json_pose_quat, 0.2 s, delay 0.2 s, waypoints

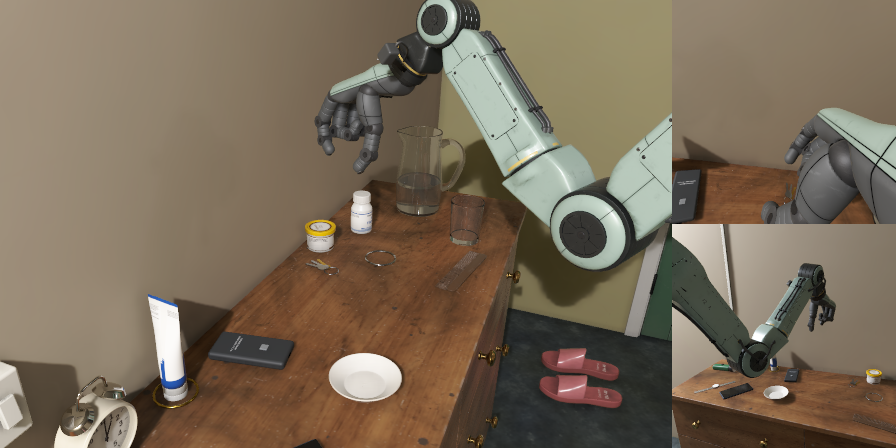R 665 -201 312, 14 19 -97, 92 -39 6, 34, tips 20 18 146, 21 89 139, 8 53 88, -14 49 78. Camera 309 627 612, 37 -83 -42, -91 -41 0
{"arm": {"position": [0.665, -0.201, 0.312], "rotation": [0.041, -0.826, -0.551, -0.111], "gripper": 0.034, "thumb": [0.020, 0.018, 0.146], "index": [0.021, 0.089, 0.139], "middle": [0.008, 0.053, 0.088], "ring": [-0.014, 0.049, 0.078]}}

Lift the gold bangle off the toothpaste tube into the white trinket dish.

{"arm": {"position": [0.677, -0.163, 0.279], "rotation": [0.045, -0.846, -0.513, -0.137], "thumb": [0.020, 0.021, 0.141], "index": [0.021, 0.090, 0.140], "middle": [0.008, 0.053, 0.090], "ring": [-0.014, 0.048, 0.080]}}
